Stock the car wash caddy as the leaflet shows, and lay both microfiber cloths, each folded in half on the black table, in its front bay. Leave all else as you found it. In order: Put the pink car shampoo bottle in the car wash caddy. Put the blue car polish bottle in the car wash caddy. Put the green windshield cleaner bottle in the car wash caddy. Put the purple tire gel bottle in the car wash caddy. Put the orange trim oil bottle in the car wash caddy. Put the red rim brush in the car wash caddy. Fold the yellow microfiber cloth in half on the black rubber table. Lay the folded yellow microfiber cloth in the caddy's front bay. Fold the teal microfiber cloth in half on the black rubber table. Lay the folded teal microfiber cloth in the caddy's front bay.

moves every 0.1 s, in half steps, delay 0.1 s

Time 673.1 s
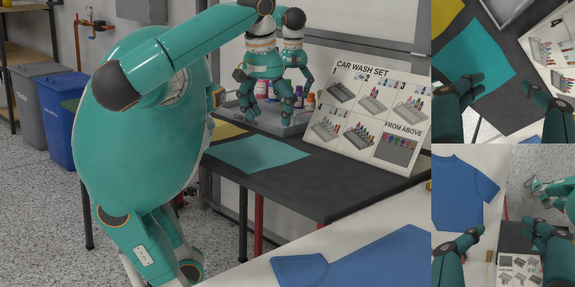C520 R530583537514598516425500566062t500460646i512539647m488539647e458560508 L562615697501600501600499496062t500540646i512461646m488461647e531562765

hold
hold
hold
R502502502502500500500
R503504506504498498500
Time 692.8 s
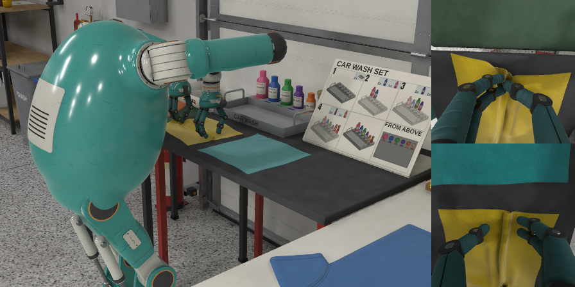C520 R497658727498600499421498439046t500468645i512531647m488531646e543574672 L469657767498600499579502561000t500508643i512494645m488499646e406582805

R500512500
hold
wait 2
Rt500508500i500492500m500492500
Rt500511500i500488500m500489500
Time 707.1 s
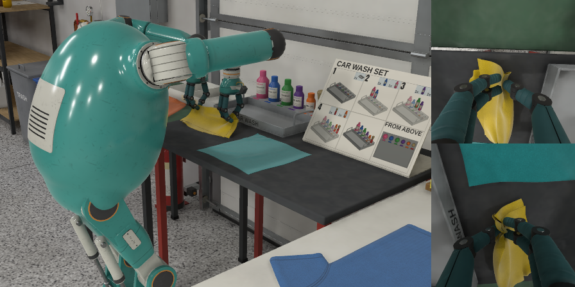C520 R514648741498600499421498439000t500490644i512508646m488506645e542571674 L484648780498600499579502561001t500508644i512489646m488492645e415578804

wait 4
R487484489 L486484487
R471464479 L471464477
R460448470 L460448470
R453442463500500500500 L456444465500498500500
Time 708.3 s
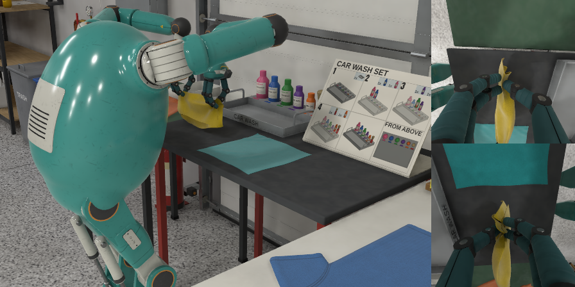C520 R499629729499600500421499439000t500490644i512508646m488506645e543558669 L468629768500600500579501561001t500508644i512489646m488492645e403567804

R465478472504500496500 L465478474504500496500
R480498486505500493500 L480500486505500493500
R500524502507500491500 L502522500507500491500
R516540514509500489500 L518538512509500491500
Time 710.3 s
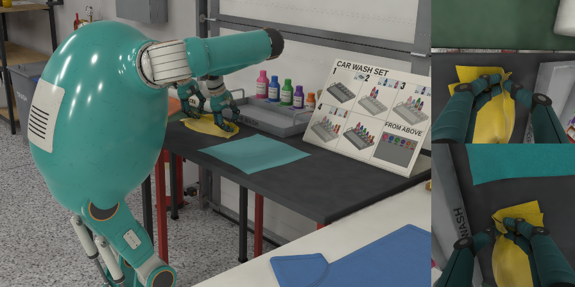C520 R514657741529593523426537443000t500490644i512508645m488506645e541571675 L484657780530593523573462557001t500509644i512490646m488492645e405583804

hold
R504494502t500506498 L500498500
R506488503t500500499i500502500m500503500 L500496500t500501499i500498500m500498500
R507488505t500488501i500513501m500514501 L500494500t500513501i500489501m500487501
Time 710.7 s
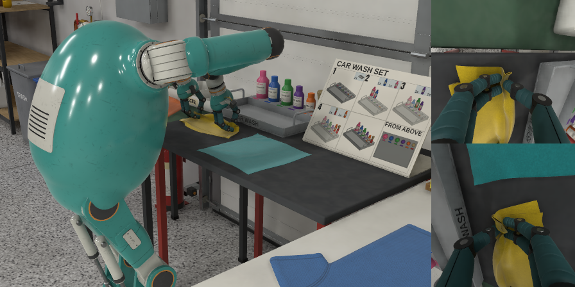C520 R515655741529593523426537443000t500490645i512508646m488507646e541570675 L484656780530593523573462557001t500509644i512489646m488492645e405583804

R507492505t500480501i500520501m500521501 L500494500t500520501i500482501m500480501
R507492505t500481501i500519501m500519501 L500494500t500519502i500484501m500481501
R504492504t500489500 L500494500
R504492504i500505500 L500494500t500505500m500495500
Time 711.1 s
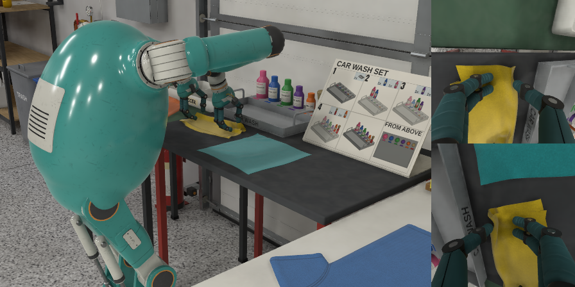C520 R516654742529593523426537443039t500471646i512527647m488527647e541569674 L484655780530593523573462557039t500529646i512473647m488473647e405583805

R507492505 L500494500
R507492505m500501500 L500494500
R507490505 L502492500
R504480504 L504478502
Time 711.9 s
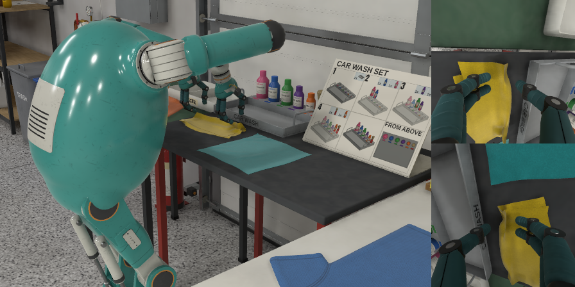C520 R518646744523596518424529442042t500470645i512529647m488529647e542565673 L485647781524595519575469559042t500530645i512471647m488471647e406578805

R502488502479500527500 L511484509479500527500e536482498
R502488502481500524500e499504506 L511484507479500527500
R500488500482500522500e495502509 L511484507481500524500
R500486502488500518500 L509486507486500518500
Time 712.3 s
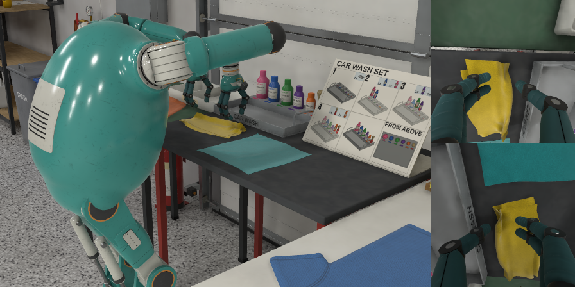C520 R518644744505600504421506439042t500470645i512529647m488529647e541566674 L487644782505600504579493561042t500530645i512471647m488471647e414575804

R500494500491500511500 L504494504489500513500
R500498498495500507500 L502498502
hold
R500500500
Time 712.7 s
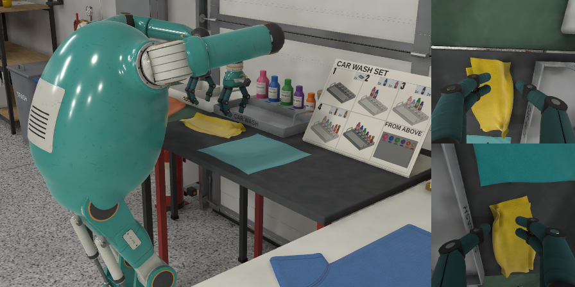C520 R518643744499600500421499439042t500470645i512529647m488529647e541567674 L487643783499600499579501561042t500530645i512471647m488471647e416575803

hold
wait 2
R495506493505500495500t500505500i500495500m500495500 L488506499505502495500t500495500i500505500m500505500
R488512485513502492500 L475512497511502493500
R483518476521502489500t500505500i500495500m500495500 L461520494517500488500t500495500i500505500m500505500
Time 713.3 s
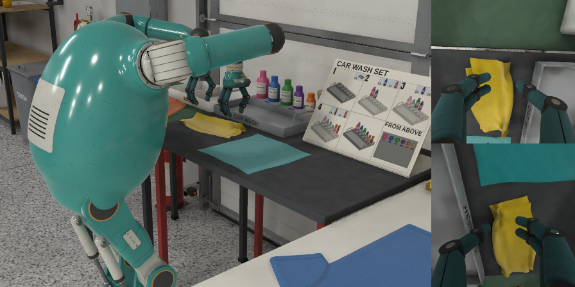C520 R517644743501600503421503439038t500472645i512527647m488527647e542567672 L486644783501600502579497561038t500528645i512473647m488473647e413575804

R478522470527502487500t500505500i500495500m500495500 L453524493520500484500t500495500i500505500m500505500
R479522472529502487500t500501500i500499500m500499500 L455522495520502484500t500499500i500501500m500501500
R481518478527502489500t500507498i500494498m500494498 L463518496518502484500t500493498i500506498m500505498
R486520482517502494500t500502500i500498500m500498500 L471518495515502488500t500498500i500502500m500502500
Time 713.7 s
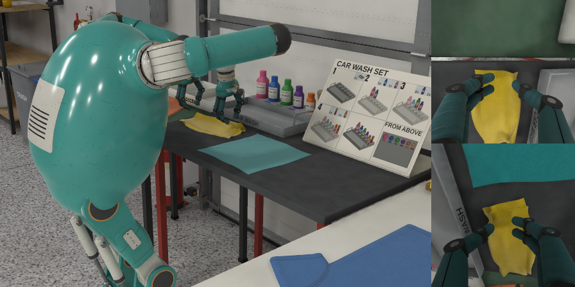C520 R513648737511597522421522443029t500477645i512522647m488522647e546567665 L477648782513598517578479558029t500524645i512478647m488478647e403575805

R488522485510500497500t500506499i500495499m500495499 L479522496507502495500t500494498i500505499m500505499
R493526491506500497500t500510497i500492498m500492498 L488526499504500498500t500490497i500508498m500508498
R495528495t500501500i500499500m500499500 L492528501t500499500i500501500m500501500
R498526498t500496501i500503501m500503501e499510506 L496524500t500504502i500497501m500497501
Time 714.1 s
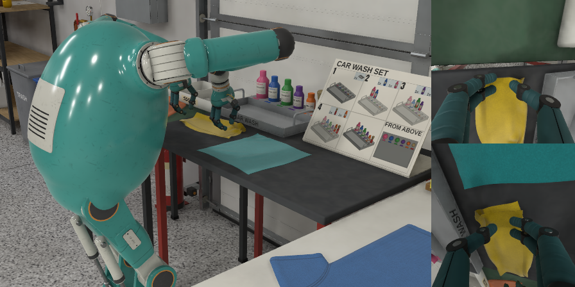C520 R511653735514595529421528445013t500485643i512516645m488516645e547571664 L473653782518596523578472557014t500515643i512484645m488484645e400578805

R500520500 L498520500
R500512500 L500514500
R500508500t500498501 L500508500
R495506495 L496504496
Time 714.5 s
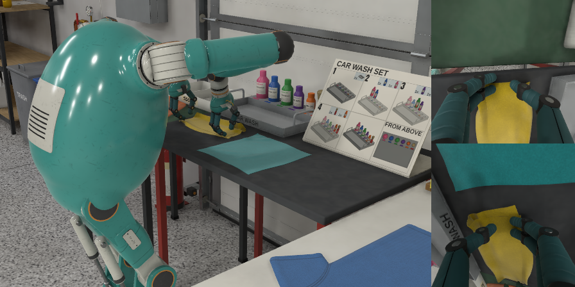C520 R510657735514595529421528445023t500480645i512519646m488520646e547572664 L473657782518596523578472557023t500521645i512480646m488480646e400580805

R489504491 L491502491
R482504488 L487502489m500499501
R480502484i500504502 L482502488
R480502482i500506502 L482500488
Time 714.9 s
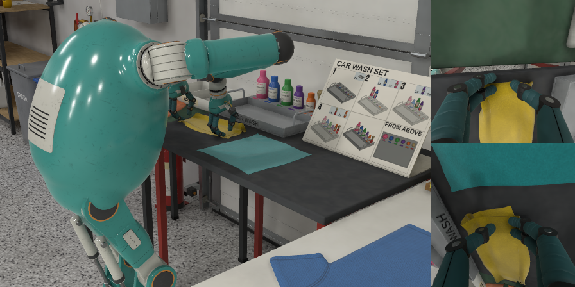C520 R508657733514595529421528445022t500479646i512516645m488520646e547572665 L471657780518596522578472557022t500521645i512480646m488482646e399580805

R482500486i500506502 L484500488m500496502
R487498491i500506502 L491496493
R494490497i500507502 L496490496m500495501
R500476500i500506502 L500476500m500496501e500478500
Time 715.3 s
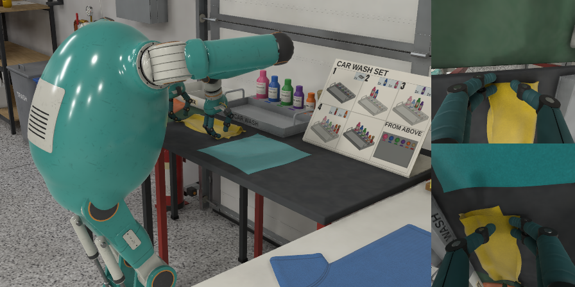C520 R505657730514595529421528445024t500479646i512519646m488520646e547572665 L468657778518596523578472557023t500521645i512480646m488481647e398580805

R504464504i500502501 L506466501498500500500m500499500
R509464511494500503500i500498499 L514466502496500502500m500501499
R516474516487500506500i500497499 L523474505493500507500
R525478527481498508500 L539478509485500512500
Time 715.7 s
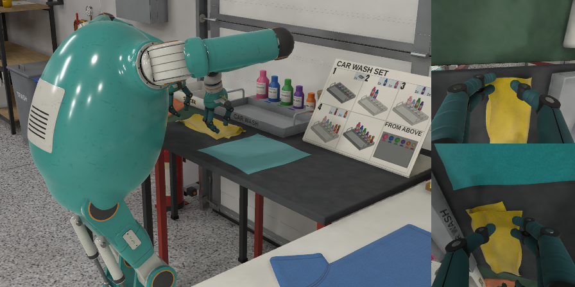C520 R506650731512596526421525444025t500479646i512522647m488520646e546567665 L470650778516596521578475557024t500521645i512480646m488479647e399575805

R532480536475498511500 L554480512480500516500
R535480538471498513500 L558480511478498519500
R532482536473498513500 L554480510480498516500
R523486527481498508500 L541486507485500512500
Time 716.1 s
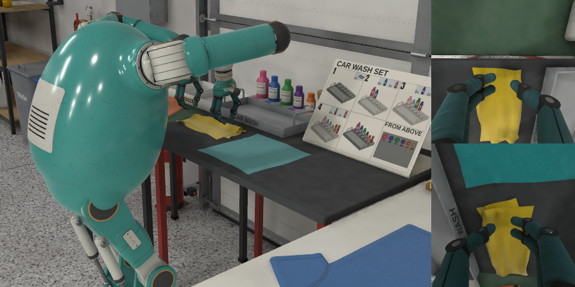C520 R513646739504600507420507440025t500479646i512521647m488520646e543566671 L480646780504600506579493560024t500521645i512480646m488480646e411575804

R514490516489500505500 L529490503491500507500
R507496507494500503500 L514494500
R502500502
L500500500500500500500
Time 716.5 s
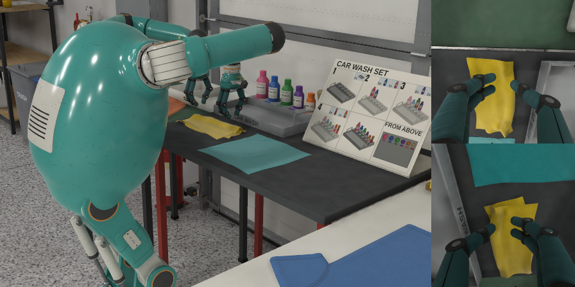C520 R515644742500600499421499439025t500479646i512521647m488520646e541567674 L486644780499600500580501561024t500521645i512480646m488480646e415576804

hold
R502500500500500498500
R503504492501500492500
R502508482502498486500e500482496
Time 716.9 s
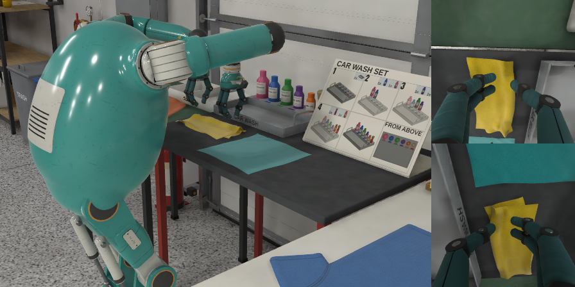C520 R516644741502600500421502439025t500479646i512521647m488520646e541566674 L486644780499600500580501561024t500521645i512480646m488480646e415576804

R505512471501498478500
R506514465500498470500
R504518465500498468500
R502514470500498470500
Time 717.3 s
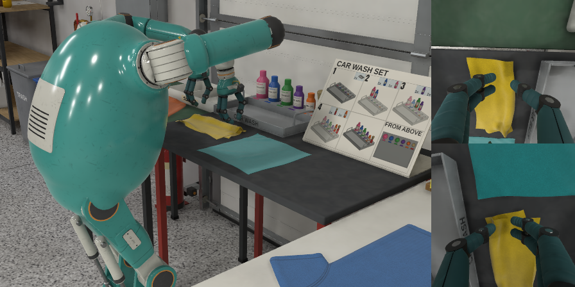C520 R517647734522597501424518438025t500479646i512521647m488520646e540562674 L486644780499600500580501561024t500521645i512480646m488480646e415576803

R503516475499498476500
R504518481500498486500
R503524488499500494500
R503528492
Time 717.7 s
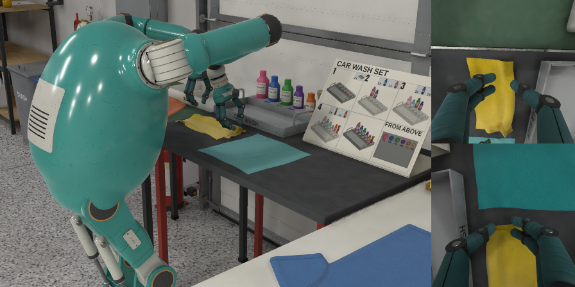C520 R518651730534594501427527437025t500479646i512521647m488520646e539562676 L486644780499600500580501561024t500521645i512480646m488480646e415576804

R502528496
R500524500
R500516500
R500508500
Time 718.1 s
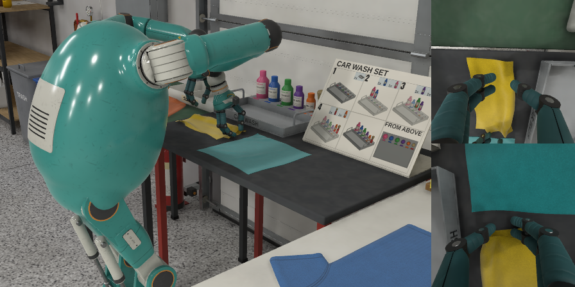C520 R518656729534594501427527437025t500479646i512521647m488520646e539566677 L486644780499600500580501561024t500521645i512480646m488480646e415576804

R494504497
R487502491
R482502488
R480500486m500502501
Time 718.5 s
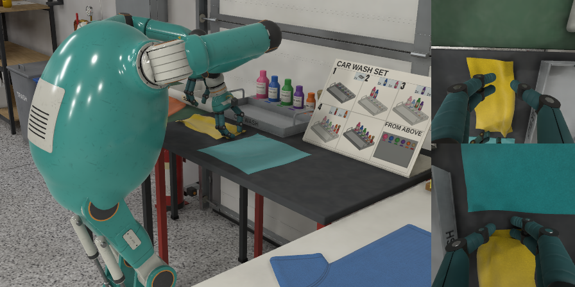C520 R516657728534594501427527437024t500479646i512521647m488518646e539566677 L486644780499600500580501561024t500521645i512480646m488480646e415576804

R480500486e496492504
R480500486m500503501
R480500486m500503501
R482500488
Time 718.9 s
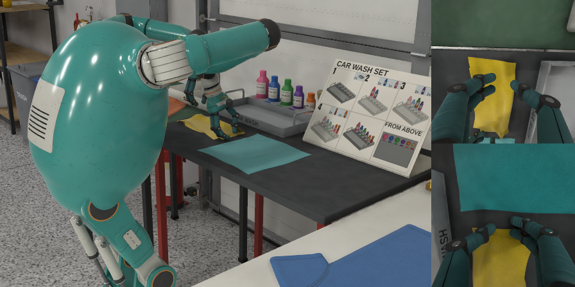C520 R512657725534594501427527437024t500479646i512521647m488518646e538565678 L486644780499600500580501561024t500521645i512480646m488480646e415576804

R491496493m500504502
R496490498
R500476502m500504501
R502462504m500500499
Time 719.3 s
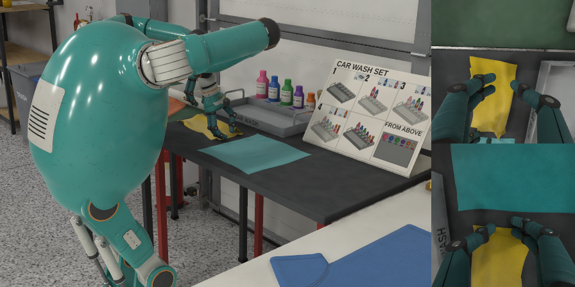C520 R510654724534594501427527437026t500479646i512521647m488522648e538563678 L486644780499600500580501561024t500521645i512480646m488480646e415576804

R505464511501500506500m500498499
R507474523500500514500
R513480539499502522500
R518480552500504530500
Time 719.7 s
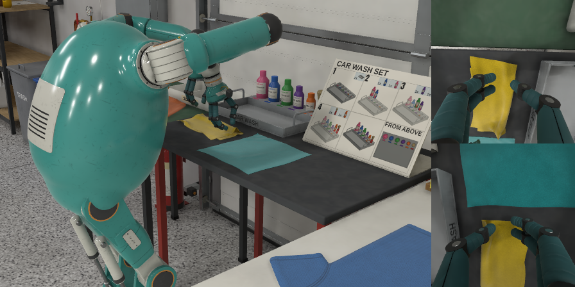C520 R512648729525597500424520437025t500479646i512521647m488520647e540561675 L486644780499600500580501561024t500521645i512480646m488480646e415576804

R521482556500504532500
R518484552500502530500
R513488541501500524500
R507492527502500516500
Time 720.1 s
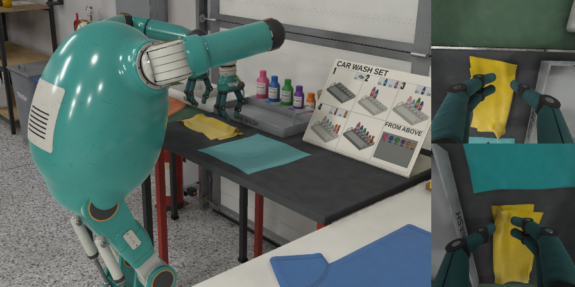C520 R515644740503600500421502439025t500479646i512521647m488520647e541565673 L486644780499600500580501561024t500521645i512480646m488480646e415576804

R504496514
R500498504500500502500
hold
hold
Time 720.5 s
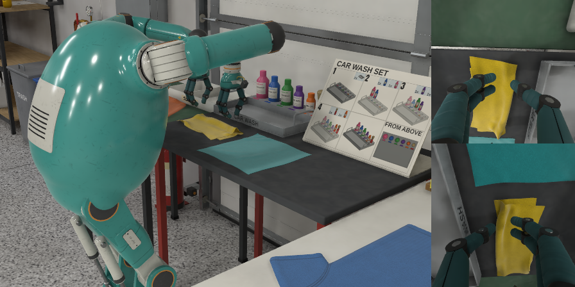C520 R515644742499600500421499439025t500479646i512521647m488520647e541566674 L486644780499600500580501561024t500521645i512480646m488480646e415576804

R504504500496502504500 L502510502498502500500t500503500i500497500m500497500
R506508501491504511500 L506522503498504502500
R506514501486504520500 L508530503498506504500
R508516501483504524500e492528517 L510532503498506504500
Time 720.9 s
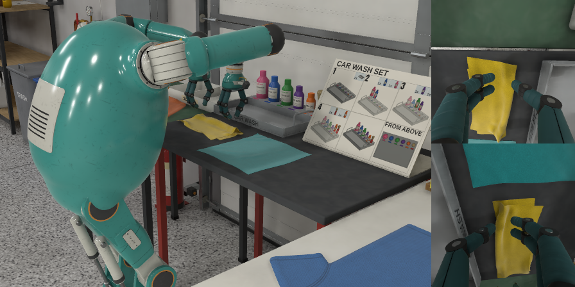C520 R516645742491599494420489441025t500479646i512521647m488520647e541569675 L487648781498600499581503558029t500524645i512478646m488477646e417578803

R508516501481506526500e486530522 L508530503496506502500
R508516501479506527500e483536524 L506526503496506502500
R506516499481504526500e483538524 L504520502
R506518499485504524500 L504518500
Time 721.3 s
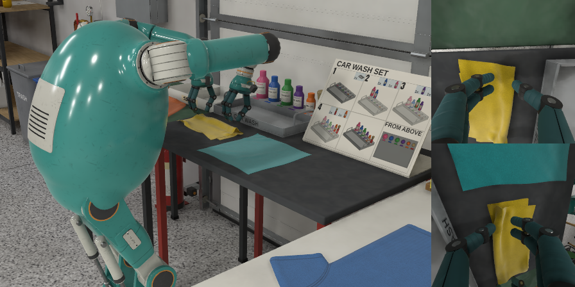C520 R517649741471593480423465448025t500479646i512521647m488520647e538577680 L488654781495600497583506555030t500524645i512477646m488477646e420581802

R504514502490504517500 L504512502
R502514500493502509500 L500514500
R502520498496500504500 L500516500
R502524500 L500514500
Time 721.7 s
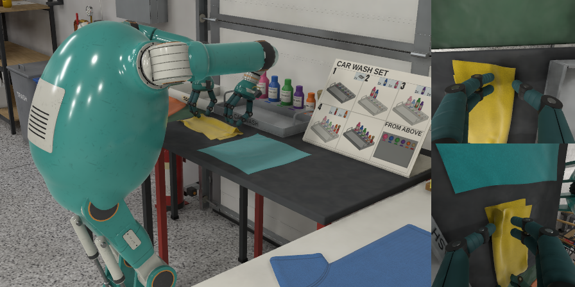C520 R518652741462589475425455451025t500479646i512521647m488520647e535582683 L488657781495600497583506555030t500524645i512477646m488477646e420583802

R502526502 L500514500
R500522500 L500512500
R500514500 L500508500
hold
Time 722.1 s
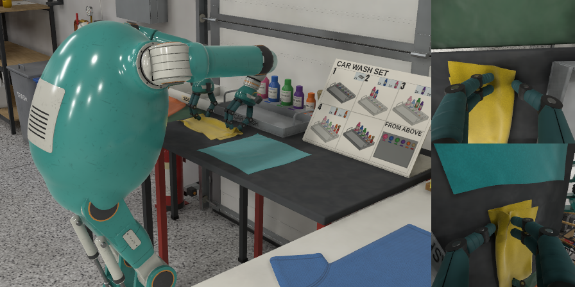C520 R518656741462589475425455451024t500479645i512521647m488520647e534585683 L489658782496600497583505555029t500523645i512477646m488477646e420584802

Lt500502500
hold
Rt500503501i500495500m500495500 Lt500497501i500504500m500504500
R500502502t500504501i500494500 L498506498t500490501i500511500m500511500
R502504502t500504500i500494500m500495500 L496506496m500511500
R504504504t500505500i500494500m500494500 L491508493t500496500i500502500m500501500
